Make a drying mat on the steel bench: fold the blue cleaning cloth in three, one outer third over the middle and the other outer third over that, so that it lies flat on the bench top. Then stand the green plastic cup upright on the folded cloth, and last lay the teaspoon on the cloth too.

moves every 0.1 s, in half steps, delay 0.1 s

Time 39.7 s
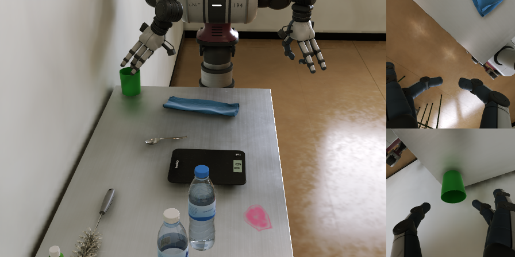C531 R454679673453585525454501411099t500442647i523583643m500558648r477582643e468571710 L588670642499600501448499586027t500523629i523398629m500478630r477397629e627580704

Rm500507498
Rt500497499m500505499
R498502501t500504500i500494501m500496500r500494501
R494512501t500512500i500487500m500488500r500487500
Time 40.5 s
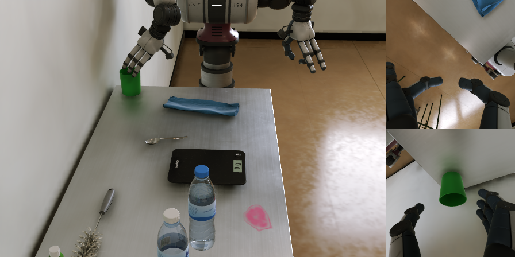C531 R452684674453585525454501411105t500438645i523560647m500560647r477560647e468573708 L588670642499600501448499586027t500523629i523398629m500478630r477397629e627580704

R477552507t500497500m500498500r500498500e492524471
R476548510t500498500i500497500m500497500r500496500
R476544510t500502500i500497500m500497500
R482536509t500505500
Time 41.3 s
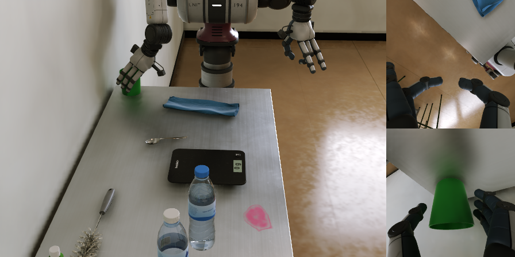C531 R444700677453585525454501411094t500443645i523553646m500555647r477554647e467580698 L588670642499600501448499586027t500523629i523398629m500478630r477397629e627580704

Rt500506500i500496500m500496500r500496500
Rt500507500i500491500m500492500r500492500
Rt500510500i500487500m500488500r500488500
Rt500509500i500489500m500488500r500488500
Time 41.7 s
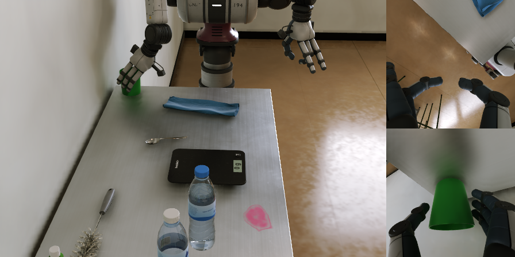C531 R444700677453585525454501411083t500449645i523547646m500549647r477548647e467580698 L588670642499600501448499586027t500523629i523398629m500478630r477397629e627580704

Rt500507500i500495500m500495500r500495500
Rt500506499i500497500m500495500r500496500
Rt500496500i500499500m500499500r500499500
Rt500499500i500497500m500496500r500498500
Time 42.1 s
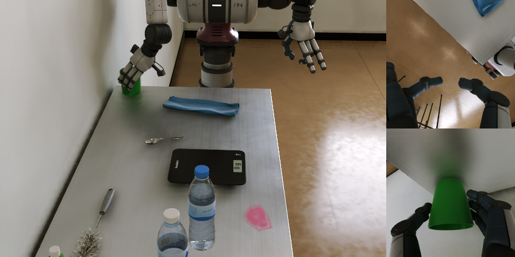C531 R444700677453585525454501411071t500454645i523539646m500542647r477540647e467580698 L588670642499600501448499586027t500523629i523398629m500478630r477397629e627580704

Rt500503500i500496500m500495500r500496500
Rt500505500
Rt500509499i500494499m500493499r500494499
Rm500492499
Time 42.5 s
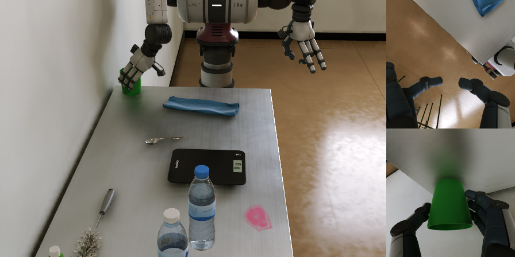C531 R444700677453585525454501411069t500454645i523535646m500541647r477538647e467580698 L588670642499600501448499586027t500523629i523398629m500478630r477397629e627580704

Rr500494499
Rt500509500r500494500
hold
R502496499
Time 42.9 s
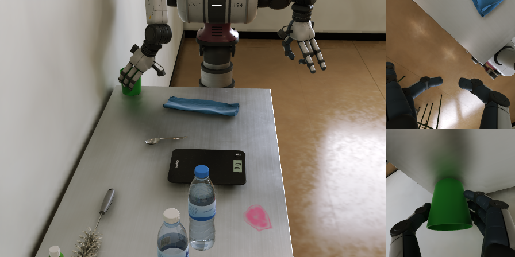C531 R444700677453585525454501411069t500454645i523534646m500540647r477537647e467580698 L588670642499600501448499586027t500523629i523398629m500478630r477397629e627580704

R505484497
R512470492
R526454485500502500500
R541446475500504500500
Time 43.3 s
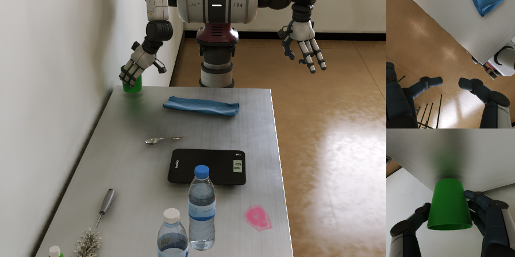C531 R446696676453585525454501411069t500454645i523534646m500540647r477537647e467579700 L588670642499600501448499586027t500523629i523398629m500478630r477397629e627580704

R558454464500506500500e513494507
R573468454500510500500e521510489
R582482450502512499500e533524477
R586492448502512499500e540534469
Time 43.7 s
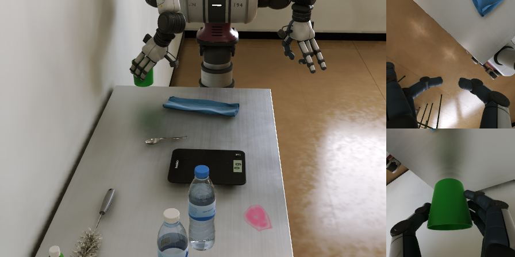C531 R461687666455585528448501415069t500454645i523534646m500540647r477537647e473578701 L588670642499600501448499586027t500523629i523398629m500478630r477397629e627580704

R587498447500512500500e541538466
R586500448498512501500e541542466
R584504449500512500500
R582514450500512500500e529558461
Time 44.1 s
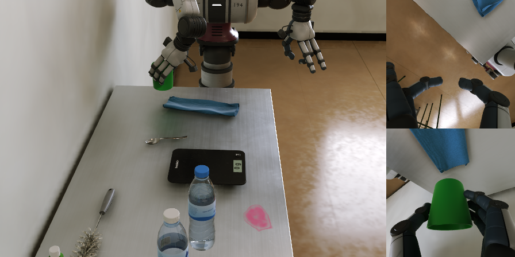C531 R480687655457584533441501420069t500454645i523534646m500540647r477537647e481588693 L588670642499600501448499586027t500523629i523398629m500478630r477397629e627580704

R566532458499510498500e515560459
R546546470499506498500e504560460
R526542485e495544471
R514532493e494528483
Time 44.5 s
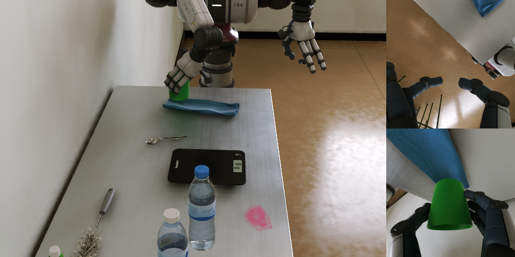C531 R490693649459584535437501423069t500454645i523534646m500540647r477537647e483597687 L588670642499600501448499586027t500523629i523398629m500478630r477397629e627580704

R504516496e496512493
R500506500e497506495
hold
hold
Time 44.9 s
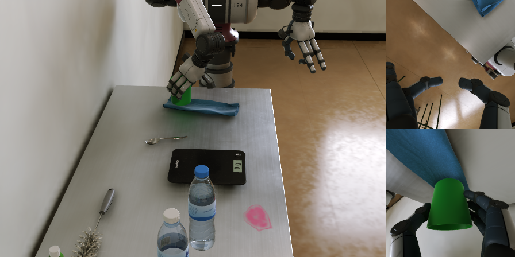C531 R491696648459585535437501423069t500454645i523534646m500540647r477537647e482601684 L588670642499600501448499586027t500523629i523398629m500478630r477397629e627580704

R500500500
R500504500
R500510500
R500512500
R500512500
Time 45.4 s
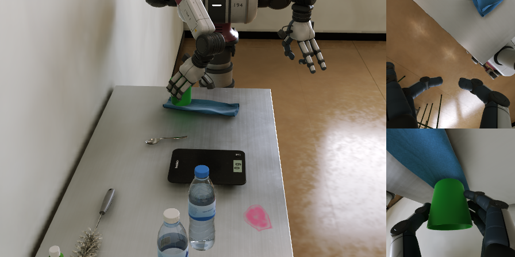C531 R491697648459585534437501423069t500454645i523534646m500540647r477537647e482602684 L588670642499600501448499586027t500523629i523398629m500478630r477397629e627580704

R500512500
R500512500t500508499i500498500
R500504500t500504500i500499500m500497500r500498500
R500500500t500499500i500501500m500501500r500501500
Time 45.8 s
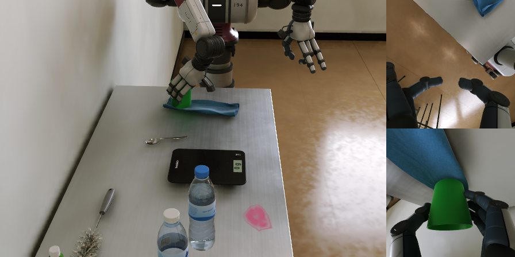C531 R491700648459585535437501423069t500454645i523534646m500540647r477537647e483603683 L588670642499600501448499586027t500523629i523398629m500478630r477397629e627580704

Rt500498500i500502500m500502500r500502500
Rt500497500i500503500m500503500r500503500
Rt500496500i500505500m500504500r500504500
Rt500491500i500516500m500510500r500513500
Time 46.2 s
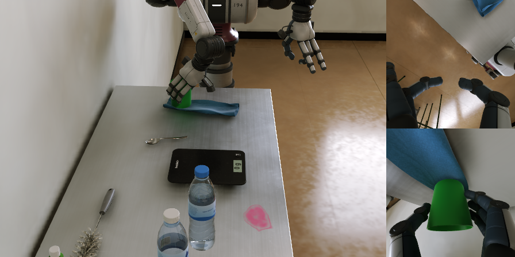C531 R491700648459585534437501423075t500451645i523536646m500543647r477540647e483603683 L588670642499600501448499586027t500523629i523398629m500478630r477397629e627580704

Rt500488500i500520501m500514500r500517500
Rt500492500
Rt500497500i500509500
hold
